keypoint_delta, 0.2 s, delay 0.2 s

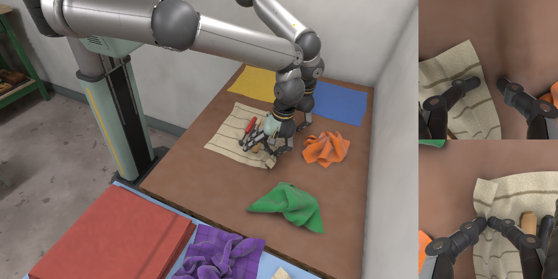R 198 592 547, -1 100 -1, -93 -1 38, 0, tips 0 -11 145, 23 87 141, 0 6 147, -23 87 141. L 305 611 696, 0 100 1, 71 0 -70, 19, tips 0 19 145, 23 -102 129, 0 -17 147, -23 -98 133. Base. Camera 1429, -1 70 71, 100 2 0

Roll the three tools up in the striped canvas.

R500500500504500498496500502t500517492i500500500m500475486r500500500 L510502497504500497498500503t500500499i500500500m500500500r500496496 B500500500
